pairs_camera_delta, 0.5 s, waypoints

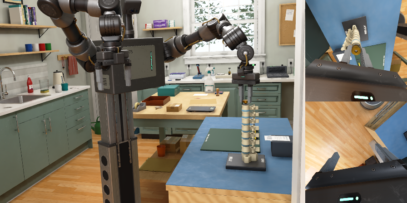R -135 -60 1186, 5 98 18, 74 -16 65, 110. L 414 -7 1468, 5 98 18, -73 -8 67, 27. Base. Camera 577, -5 -98 -18

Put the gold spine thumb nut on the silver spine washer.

R: position x=+0 y=+0 z=+0 | L: position x=+0 y=+0 z=+0 rotation rx=+2.2 ry=+39.8 rz=+7.3 grip=+15 | base forward=+0 left=+0 turn_left=+0.0
